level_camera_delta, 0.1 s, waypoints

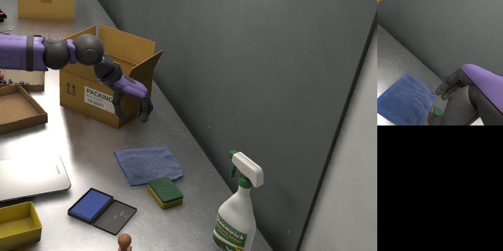R -64 718 1171, 7 100 -5, 93 -4 37, 34, tips 14 23 122, 21 72 123, 4 72 123, -12 73 120, -28 75 108. Camera 908, 7 53 85, 99 -13 0

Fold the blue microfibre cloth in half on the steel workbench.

R500510499501500500501t500500500i500500500m500500500r500500500l500500500
